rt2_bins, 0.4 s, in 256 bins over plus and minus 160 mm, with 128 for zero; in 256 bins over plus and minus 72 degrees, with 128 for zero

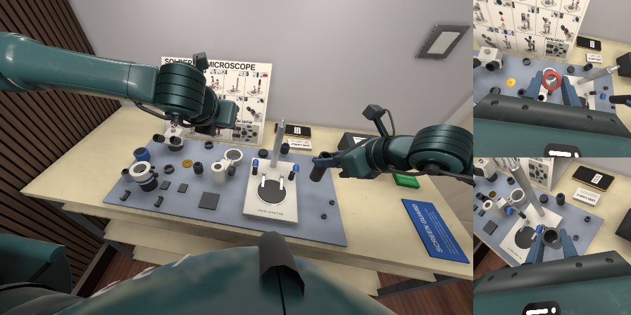R 462 -154 1004, 51 48 -72, 68 -73 -1, 31. L 478 117 1078, 70 -7 -71, -10 -100 -1, 36. Base. Head 10 46. Camera 109 14 1342, 68 12 -72, 17 -99 0

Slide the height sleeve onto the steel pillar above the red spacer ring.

0 130 123 140 128 128 125 255 144 84 141 127 128 115 255 128 128 128 128 128
